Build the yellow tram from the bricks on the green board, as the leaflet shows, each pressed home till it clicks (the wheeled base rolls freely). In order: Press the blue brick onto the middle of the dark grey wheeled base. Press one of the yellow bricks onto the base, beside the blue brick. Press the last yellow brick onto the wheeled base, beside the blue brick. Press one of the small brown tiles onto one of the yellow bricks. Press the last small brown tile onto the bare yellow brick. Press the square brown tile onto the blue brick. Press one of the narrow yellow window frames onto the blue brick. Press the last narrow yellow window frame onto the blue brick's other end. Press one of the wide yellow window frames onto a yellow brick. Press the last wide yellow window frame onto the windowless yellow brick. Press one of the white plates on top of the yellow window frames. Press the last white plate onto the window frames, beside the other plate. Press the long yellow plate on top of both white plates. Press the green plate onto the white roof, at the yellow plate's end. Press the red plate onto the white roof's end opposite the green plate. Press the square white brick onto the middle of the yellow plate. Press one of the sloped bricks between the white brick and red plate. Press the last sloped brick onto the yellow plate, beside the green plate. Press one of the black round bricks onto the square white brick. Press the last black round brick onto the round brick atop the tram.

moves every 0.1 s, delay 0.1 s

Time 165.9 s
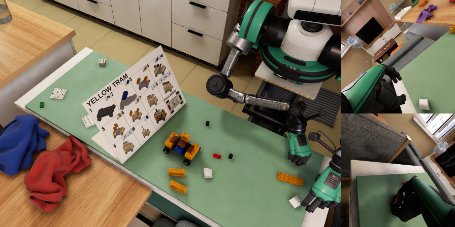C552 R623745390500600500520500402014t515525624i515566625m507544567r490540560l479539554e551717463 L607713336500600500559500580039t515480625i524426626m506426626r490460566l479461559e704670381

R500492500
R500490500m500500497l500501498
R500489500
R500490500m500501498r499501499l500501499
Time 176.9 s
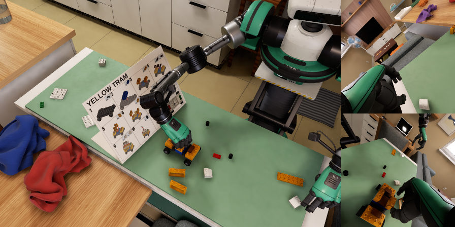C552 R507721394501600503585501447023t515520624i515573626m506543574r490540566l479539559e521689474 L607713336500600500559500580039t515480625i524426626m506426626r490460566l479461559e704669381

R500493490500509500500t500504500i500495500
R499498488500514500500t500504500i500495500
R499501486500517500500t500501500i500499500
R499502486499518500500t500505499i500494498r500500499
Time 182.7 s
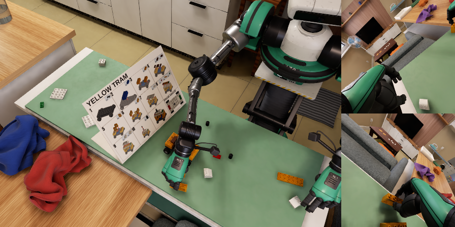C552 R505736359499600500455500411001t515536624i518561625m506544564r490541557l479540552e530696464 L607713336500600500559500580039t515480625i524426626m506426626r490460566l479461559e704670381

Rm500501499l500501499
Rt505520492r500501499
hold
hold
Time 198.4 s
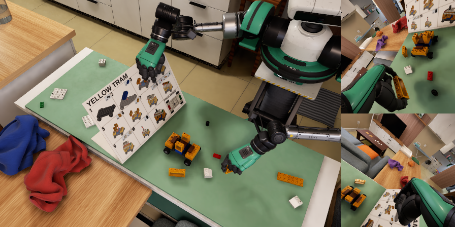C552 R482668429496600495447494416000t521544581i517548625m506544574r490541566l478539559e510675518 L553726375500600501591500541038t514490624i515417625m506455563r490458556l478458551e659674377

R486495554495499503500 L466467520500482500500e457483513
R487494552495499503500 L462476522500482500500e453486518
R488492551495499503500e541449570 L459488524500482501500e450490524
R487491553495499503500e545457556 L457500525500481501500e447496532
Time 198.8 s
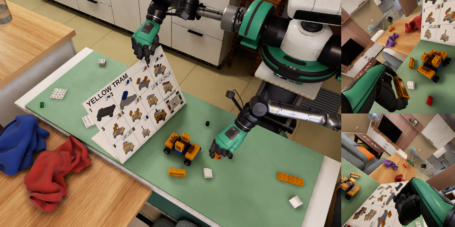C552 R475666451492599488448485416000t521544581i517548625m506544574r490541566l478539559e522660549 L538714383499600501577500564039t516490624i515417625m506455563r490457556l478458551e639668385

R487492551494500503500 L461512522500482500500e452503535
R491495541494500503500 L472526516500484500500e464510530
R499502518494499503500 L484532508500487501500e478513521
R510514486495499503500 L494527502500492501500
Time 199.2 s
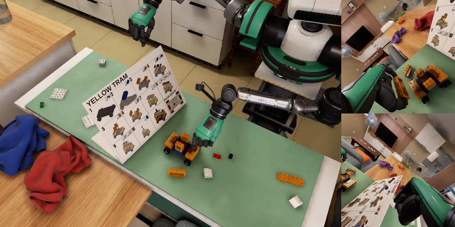C552 R471663470487597479450475417000t521544581i517548625m506544574r490541566l478539559e536653563 L523721392499600501558500581039t516490624i515417625m506455563r490457556l478458551e623671398

R517525464495499503500 L499518499t500476497
R518532458495499503500
R516535460494499503500 L500502500
R515537462494499503500
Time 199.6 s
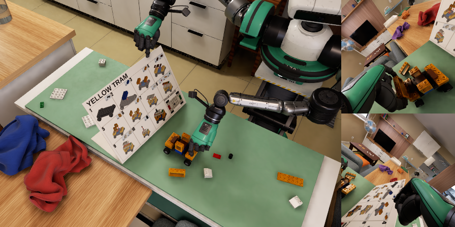C552 R477674455483594471453466419000t521544581i517548625m506544574r490541566l478539559e535653562 L522727391498600501555500584039t515490624i515417625m506455563r490457556l478458551e622673399

R515537464494499504500
R516538464494499504500
R516538464494499503500
R516539464494499503500
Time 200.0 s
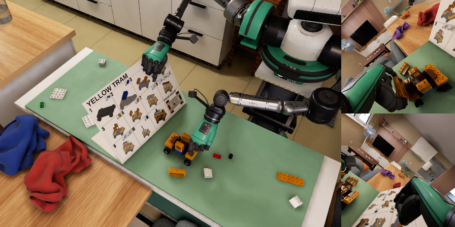C552 R484691439479590463456457421000t521544581i517548625m506544574r490541566l478539559e529656556 L522727392498600501555501584039t515490624i515417625m506455563r490457556l478458551e622673399

R515539465494500504500
R514539465494500504500
R514538465494499504500
R514539466494499504500
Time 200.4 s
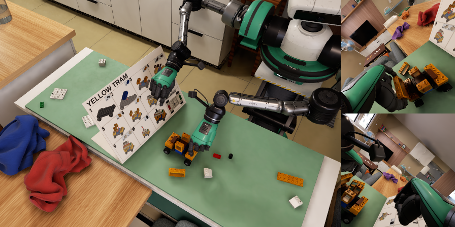C552 R491708423476586455459449425000t521544581i517548625m506544574r490541566l478539559e519668546 L522727392498600501555501584039t515490624i515417625m506455563r490457556l478458551e622673399

R514538468494499503500
R512535471494500503500
R509530478496500503500
R506524487497500502500
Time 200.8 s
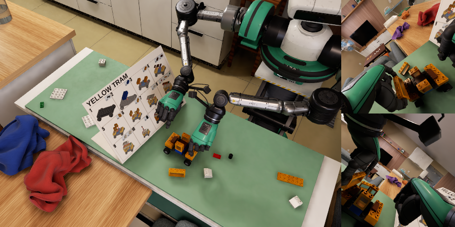C552 R496724410473581448462441429000t521544581i517548625m506544574r490541566l478539559e514679534 L522727392498600501555501584039t515490624i515417625m506455563r490457556l478458551e622673399

R503515494
R501506499
R500501500
hold
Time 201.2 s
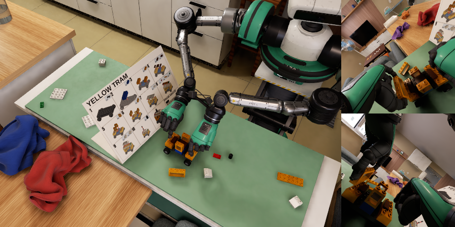C552 R497730407472580446463439430000t521544581i517548625m506544574r490541566l478539559e514682532 L522727392498600501555501584039t515490624i515417625m506455563r490457556l478458551e622673399

hold
L500500500500499500500
L499500501
L498502502499500499500
L498504501
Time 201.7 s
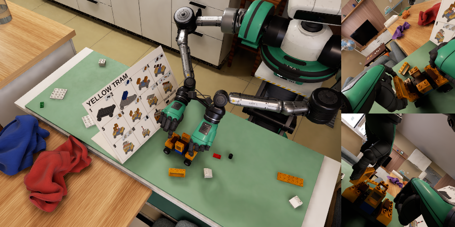C552 R497730407472580446463439430000t521544581i517548625m506544574r490541566l478539559e514682532 L522727392498600500554501584039t515490624i515417625m506455563r490457556l478458551e621674400

L499504501500500500500
L500503500
L501502499
L501502499
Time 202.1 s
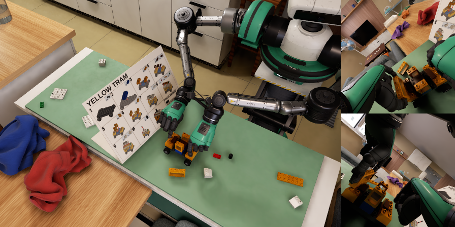C552 R497730407472580446463439430000t521544581i517548625m506544574r490541566l478539559e514682532 L522729392499600500554500584039t515490624i515417625m506455563r490457556l478458551e621674400

L500502500
hold
L500501500
L500502500
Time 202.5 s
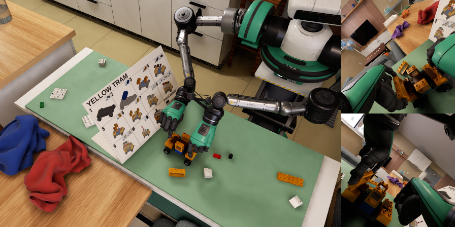C552 R497730407472580446463439430000t521544581i517548625m506544574r490541566l478539559e514682532 L522730392499600500554501584039t515490624i515417625m506455563r490457556l478458551e621675400

L501502500
L500500500
hold
L500500500
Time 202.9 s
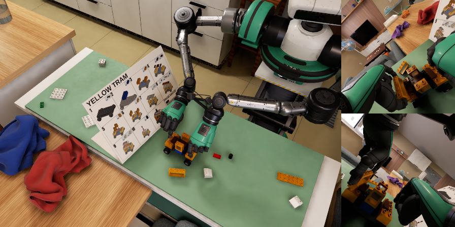C552 R497730407472580446463439430000t521544581i517548625m506544574r490541566l478539559e514682532 L522730392499600500554501584039t515490624i515418625m506455563r490457556l478458551e621675400

hold
hold
hold
hold
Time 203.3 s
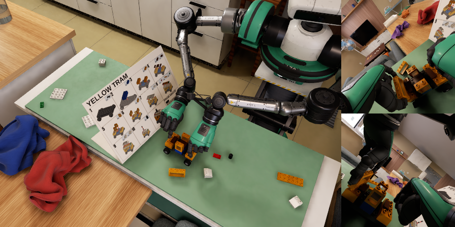C552 R497730407472580446463439430000t521544581i517548625m506544574r490541566l478539559e514682532 L522730392499600500554501584039t515490624i515418625m506455563r490457556l478458551e621675400

L500499500
L500498501
L499498502
L498498503500499500500
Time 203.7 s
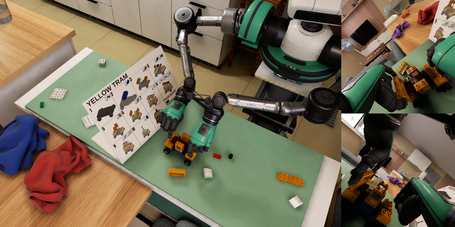C552 R497730407472580446463439430000t521544581i517548625m506544574r490541566l478539559e514682532 L521730392499600500554501584039t515490624i515418625m506455563r490457556l478458551e621675400

L499499502
hold
L500502501
L500503500
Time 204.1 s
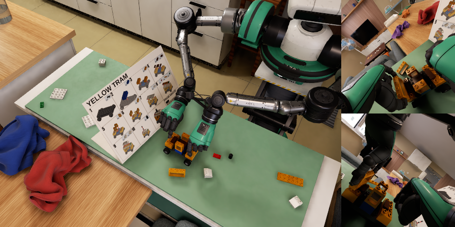C552 R497730407472580446463439430000t521544581i517548625m506544574r490541566l478539559e514682532 L521730393499600500553500585039t515490624i515418625m506455563r490457556l478458551e620675401

L501503501
L501502501
L501502502
hold
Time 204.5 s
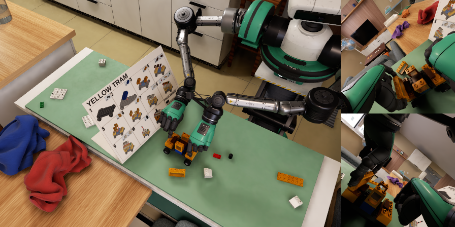C552 R497730407472580446463439430000t521544581i517548625m506544574r490541566l478539559e514682532 L521730393499600500553501585039t514490624i515417625m506455563r490457556l478458551e620675401

hold
L500501501
hold
Lt503475496
hold
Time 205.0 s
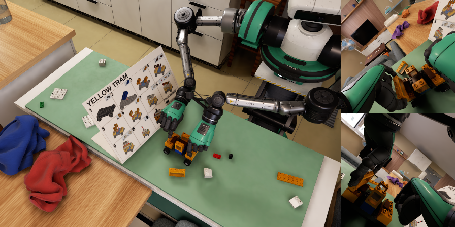C552 R497730407472580446463439430000t521544581i517548625m506544574r490541566l478539559e514682532 L521730393499600500553501585039t514490624i515417625m506455563r490457556l478458551e620675401

hold
hold
hold
R500501500
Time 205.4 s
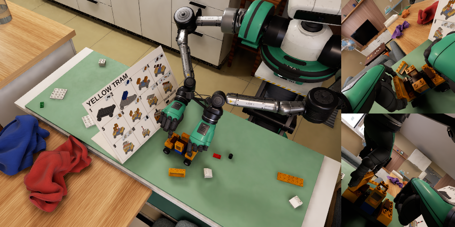C552 R497730407472580446463439430000t521544581i517548625m506544574r490541566l478539559e514682532 L521730393499600500553501585038t514490624i515417625m506455563r490457556l478458551e620675401

R499503500 L501501500
R499504500
R500504500
R500504500
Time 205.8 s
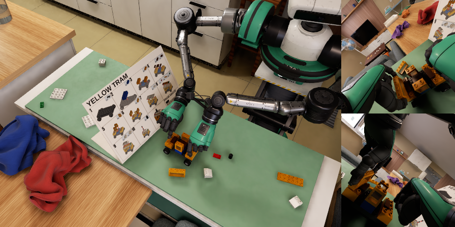C552 R497731407472580446463439430000t521544581i517548625m506544574r490541566l478539559e514682532 L521730393499600500553501585039t514490624i515417625m506455563r490457556l478458551e620675401

R500503500
R500503500
hold
R500502500
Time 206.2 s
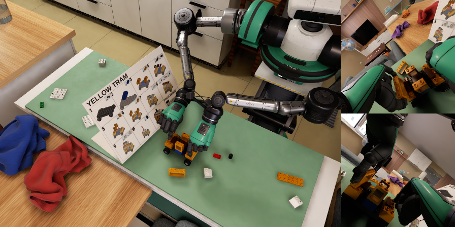C552 R497733407472580446463439430000t521544581i517548625m506544574r490541566l478539559e514683532 L521730393499600500553501585038t514490624i515417625m506455563r490457556l478458551e620675401

R500502500
R500502500
R500502500
R500502500
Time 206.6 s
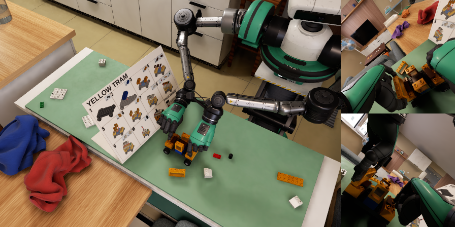C552 R497733407472580446463439430000t521544581i517548625m506544574r490541566l478539559e514683531 L521730393499600500553501585038t514490624i515417625m506455563r490457556l478458551e620675401

R500502500
R500503500i500499500
R500500500 L500500500
hold
